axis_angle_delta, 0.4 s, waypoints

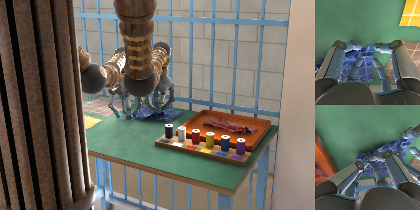R 698 83 42, 5 11 -99, 69 71 11, 0, tips 0 0 179, 14 1 172, 2 13 175, -13 2 171. L 663 244 5, 0 0 -100, -72 70 0, 54, tips 0 37 179, 37 0 179, 0 -37 179, -37 0 178. Base. Camera -643 -751 618, 80 50 -33, 52 -85 -2

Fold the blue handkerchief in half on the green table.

right position: 0.0 0.0 0.0; thumb: 0.0 2.5 -1.7; index: -1.9 -0.1 -1.3; middle: -0.2 -2.8 -2.0; ring: 1.4 -0.2 -1.0
left position: 0.0 0.0 -0.6; rotation: -0.20 -0.97 -0.10 0.1; gripper: 5.3; thumb: 0.0 -0.2 0.0; index: -0.1 0.0 0.0; middle: 0.0 0.2 0.0; ring: 0.1 0.0 0.0
base: 0.0 0.0 0.0
